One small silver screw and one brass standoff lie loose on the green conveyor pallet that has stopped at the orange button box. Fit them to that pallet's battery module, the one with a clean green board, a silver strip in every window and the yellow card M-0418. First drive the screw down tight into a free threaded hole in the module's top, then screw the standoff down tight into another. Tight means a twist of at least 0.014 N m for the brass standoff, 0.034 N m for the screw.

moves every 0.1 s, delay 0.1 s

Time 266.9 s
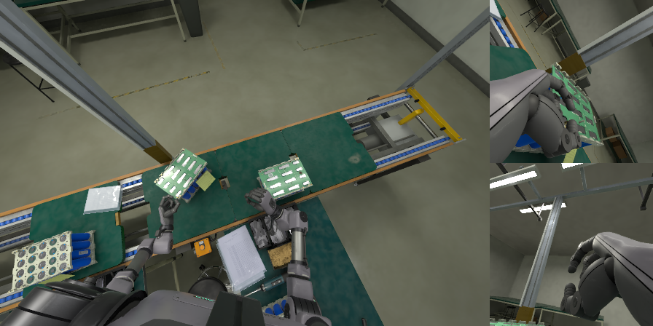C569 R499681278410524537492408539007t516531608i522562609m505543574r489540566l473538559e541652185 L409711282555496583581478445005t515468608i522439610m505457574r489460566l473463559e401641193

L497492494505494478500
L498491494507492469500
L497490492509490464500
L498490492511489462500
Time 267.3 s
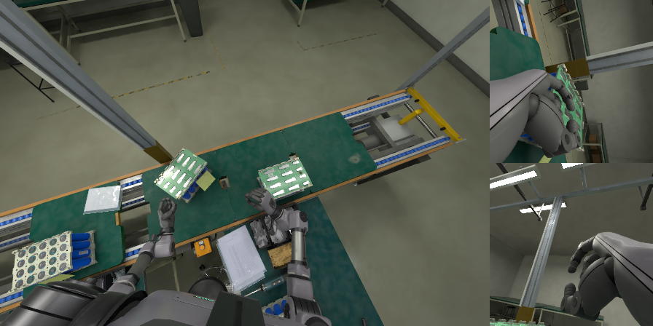C569 R499681278410524537492408539007t516531608i522562609m505543574r489540566l473538559e541652185 L408706279542472586574456449005t515468608i522439610m505457574r489460566l473463559e402641190

L499490492512489462500
L500489493513489462500
L499490493513489463500
L499491494514488462500
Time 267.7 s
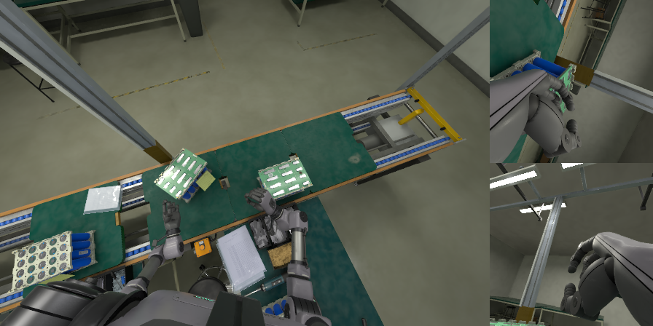C569 R499681278410524537492408539007t516531608i522562609m505543574r489540566l473538559e541652185 L406701276506444583551430450005t515468608i522439610m505457574r489460566l473463559e409643187

L500491495514487462500
L500491495515487463500
L499492495515486464500
L499494495515486465500
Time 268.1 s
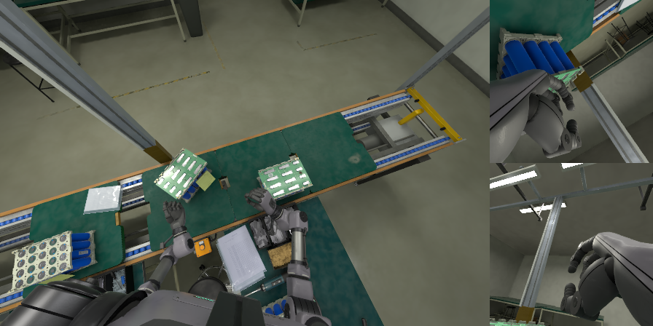C569 R499681278410524537492408539007t516531608i522562609m505543574r489540566l473538559e541652185 L403697273460438567520422441005t515468608i522439610m505457574r489460566l473463559e416644183

L499495496516485465500
L498495496516485466500
L498496497517485466500
L499498498517485465500
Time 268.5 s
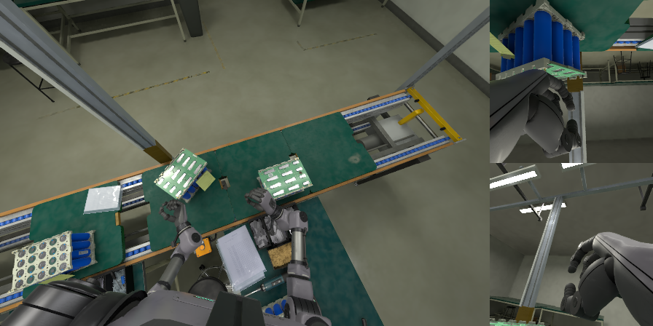C569 R499681278410524537492408539007t516531608i522562609m505543574r489540566l473538559e541652185 L401695271421456542498433426005t515468608i522439610m505457574r489460566l473463559e424644179

L500500499517485465500
L500500499517485466500
L500501500517484467500
L501503502518484467500
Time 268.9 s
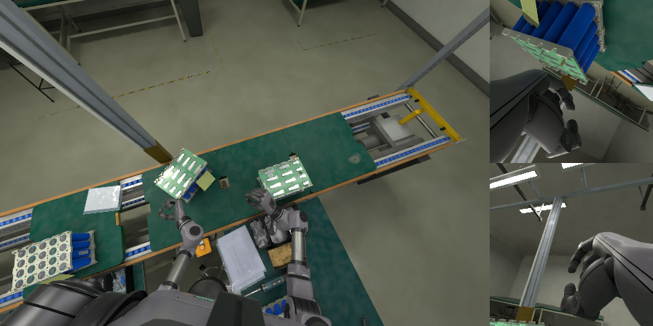C569 R499681278410524537492408539007t516531608i522562609m505543574r489540566l473538559e541652185 L400697269401494516488457410005t515468608i522439610m505457574r489460566l473463559e429643176

L502504504518484466500
L503505504518484467500
L504505506518484466500
L506506508517484467500
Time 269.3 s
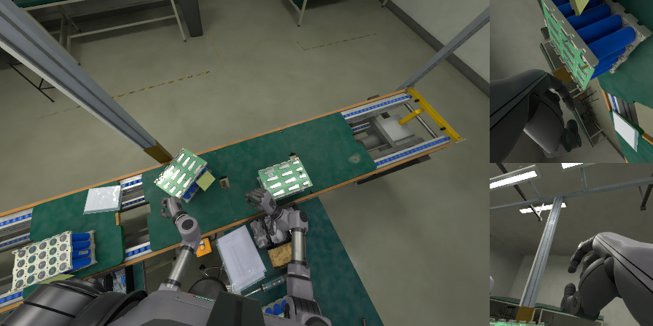C569 R499681278410524537492408539007t516531608i522562609m505543574r489540566l473538559e541652185 L401701270408540497497486401005t515468608i522439610m505457574r489460566l473463559e432643175

L506507510517483468500
L507508512517483468500
L507509513516482467500
L507509514515481467500
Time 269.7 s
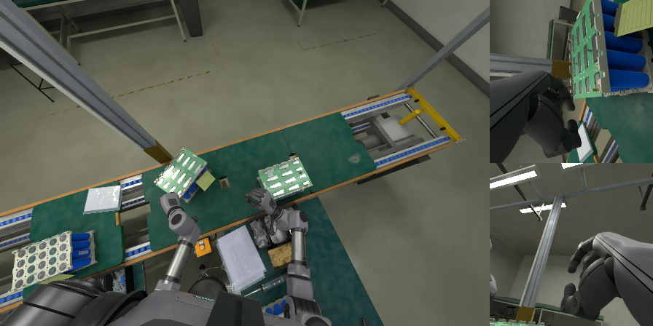C569 R499681278410524537492408539007t516531608i522562609m505543574r489540566l473538559e541652185 L405705274438579494520507402005t515468608i522439610m505457574r489460566l473463559e430643176

L506510514513480468500
L505512515511478467500
L502513514508480471500
L500510512506483477500
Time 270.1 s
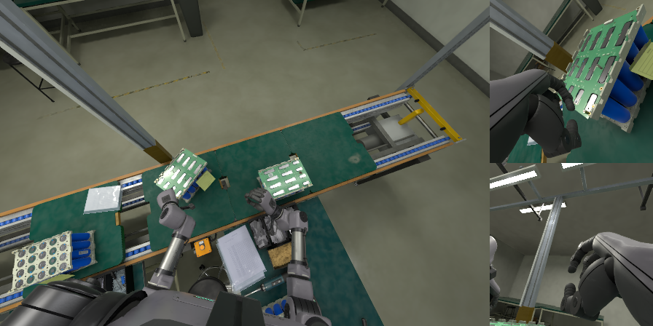C569 R499681278410524537492408539007t516531608i522562609m505543574r489540566l473538559e541652185 L409711280482598497551507414005t515468608i522439610m505457574r489460566l473463559e424644180

L500506507503488485500
L500502504501494493500
hold
L500500500500500500500
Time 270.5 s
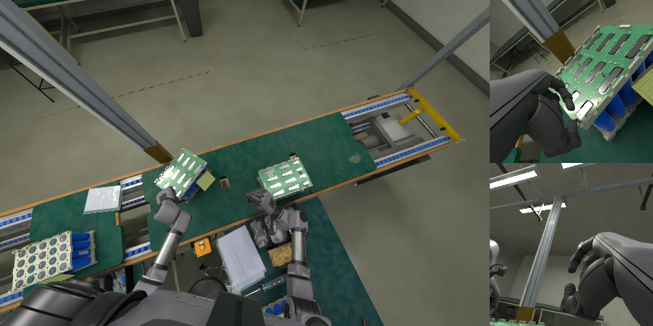C569 R499681278410524537492408539007t516531608i522562609m505543574r489540566l473538559e541652185 L410713283500600500563500423005t515468608i522439610m505457574r489460566l473463559e419645184

hold
L500500499500493500500
L499501499500480500500
L500503499500465500500
L501505499500453500500
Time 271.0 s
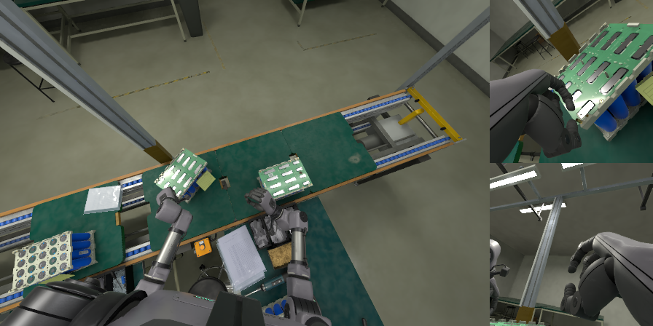C569 R499681278410524537492408539007t516531608i522562609m505543574r489540566l473538559e541652185 L410713282500600500572500431005t515468608i522439610m505457574r489460566l473463559e422646186

L502505499500446501500
L502505499499443501500
L502505499499444500500
L502505500499446500500
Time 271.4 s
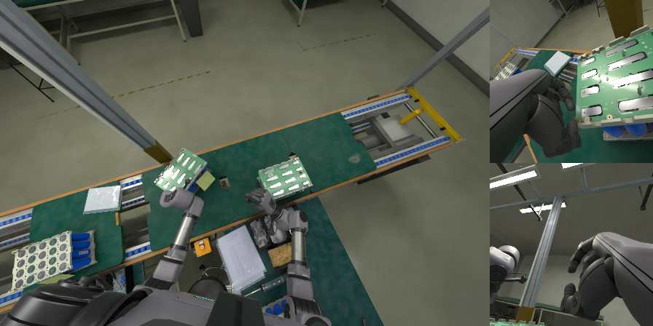C569 R499681278410524537492408539007t516531608i522562609m505543574r489540566l473538559e541652185 L410715282500600501600500495005t515468608i522439610m505457574r489460566l473463559e433651200

L501504500499451501500
L501503500499455500500
L501502500499467500500
L500501500499484500500
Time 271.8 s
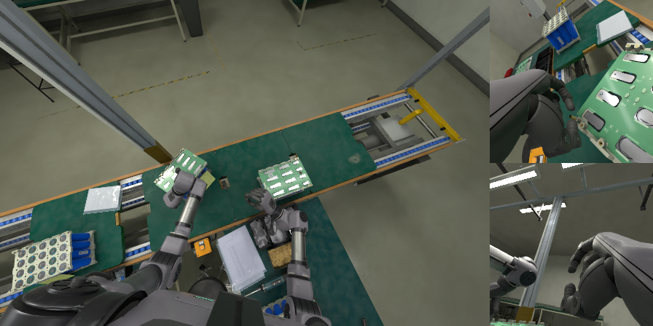C569 R499681278410524537492408539007t516531608i522562609m505543574r489540566l473538559e541652185 L411717282500600501579499561005t515468608i522439610m505457574r489460566l473463559e433653217

hold
L500500499
L500499500499500500500
hold
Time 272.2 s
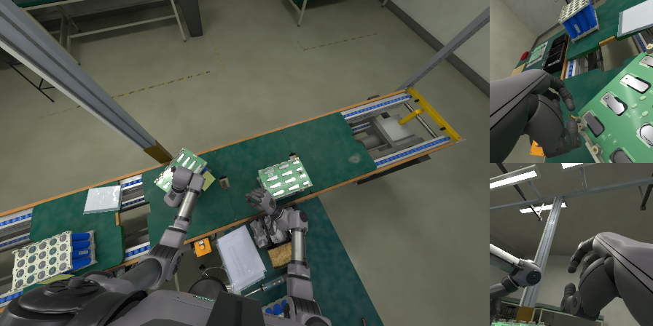C569 R499681278410524537492408539007t516531608i522562609m505543574r489540566l473538559e541652185 L411717282500600500570500572005t515468608i522439610m505457574r489460566l473463559e432652221

L500500500
Lt501496500i500504500
L500501500t500494500i499505500
Lt500495500i499505500
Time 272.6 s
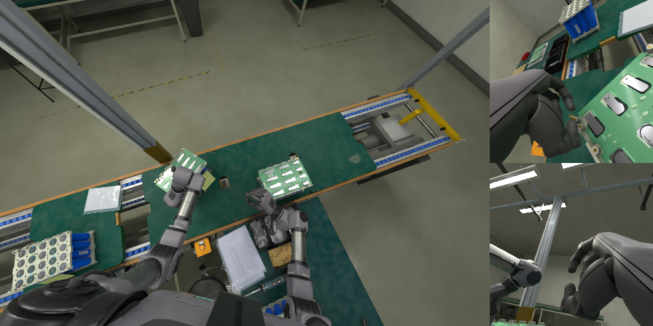C569 R499681278410524537492408539007t516531608i522562609m505543574r489540566l473538559e541652185 L411717282500600500569501572004t515467608i522440610m505457574r489460566l473463559e432652221

Lt500497500i500505500
Lt500503500i499505500
Li499505500
Lt501499499i500501499
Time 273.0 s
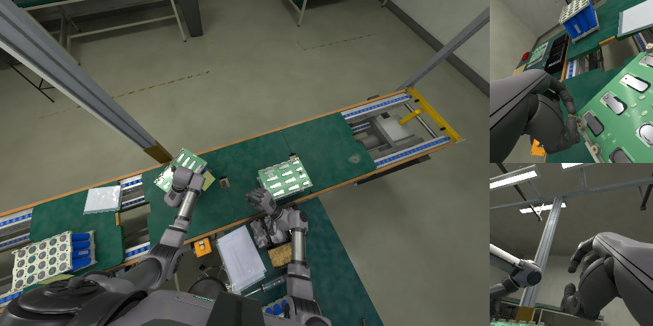C569 R499681278410524537492408539007t516531608i522562609m505543574r489540566l473538559e541652185 L411717282500600500569501572000t515464609i521447610m505457574r489460566l473463559e432652221

Lt501495498i500502497m500500497r500500497l500500498
L501500500
Lt500497499m500500497r500500497l500500497
L500500500500508500500i500502499m500500497r500500497
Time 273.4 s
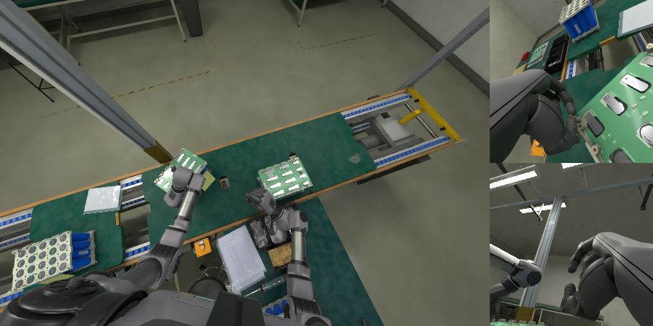C569 R499681278410524537492408539007t516531608i522562609m505543574r489540566l473538559e541652185 L411717282500600500569501572000t516464608i521448609m505456571r489460564l473463558e432652221

L499500500500523500500m500500497l500500498
L499500499501538500500i500503499m500500497r500499497l500499498
L499500499501549500500t501497499
L498500500500555500500t501496499i500504498m500499498r500499498
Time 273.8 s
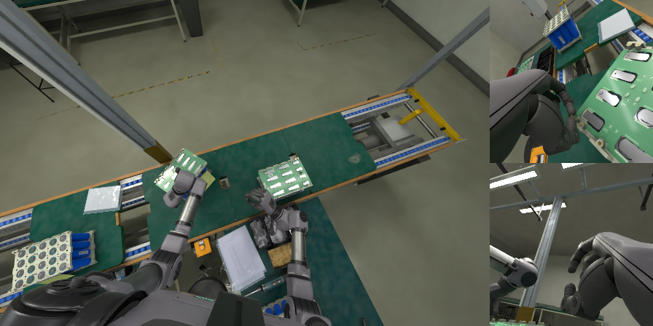C569 R499681278410524537492408539007t516531608i522562609m505543574r489540566l473538559e541652185 L411717282500600500587500550000t515463608i521447609m505456568r489459561l473462555e434653215

L498500500500557500500m500499498r500499498l500499498
L498500500501557500500t501495498i500505497m500500497r500499498
L498500500501557500500t501494497m500500497r500499498l500499498
L499500501501557500500r500499498
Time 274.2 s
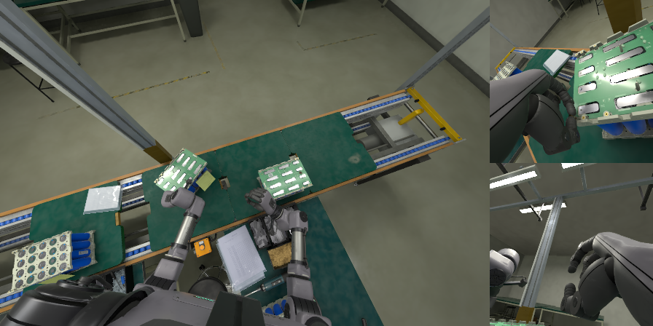C569 R499681278410524537492408539007t516531608i522562609m505543574r489540566l473538559e541652185 L410717282500600499597500475000t515463608i521448609m505456565r488458558l473461553e431650196

L499500501501556500500i500506497m500499499l500499499
L499500501501557499500l500499499
L499500501500556499500t501494498
L499500501500555499500
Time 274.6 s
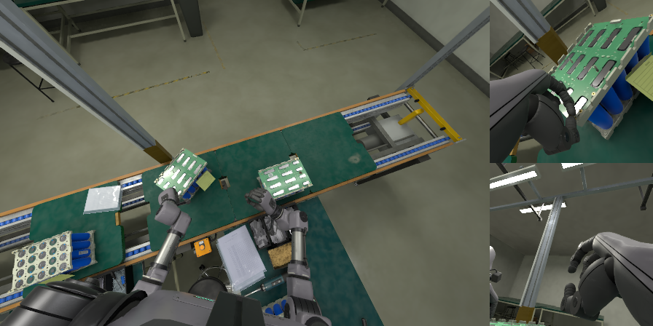C569 R499681278410524537492408539007t516531608i522562609m505543574r489540566l473538559e541652185 L410717283500600500549500413000t515463608i521448609m505455563r488457556l472460551e416644184

L500500501501553499500
L500500501501552499500
L500500501500551499500
L500500501499552499500
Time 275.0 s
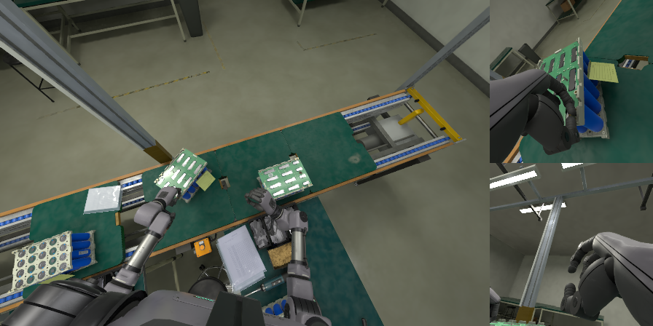C569 R499681278410524537492408539007t516531608i522562609m505543574r489540566l473538559e541652185 L410717283499600500477500403000t515463608i521448609m505455563r488457556l472460551e397637186

L500500501499552499500
L500500501499554499500
L501500501500555499500
L501499500500556499500
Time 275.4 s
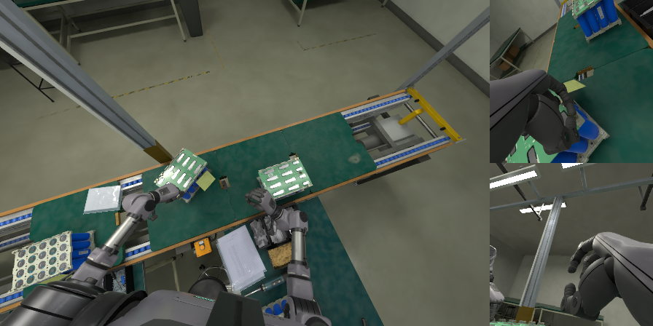C569 R499681278410524537492408539007t516531608i522562609m505543574r489540566l473538559e541652185 L411717283499600500417499444000t515462608i521448609m505455563r488457556l472460551e382631201

L501499500499557499500
L501500500499556500500
L501500500499556500500
L501500500499556500500
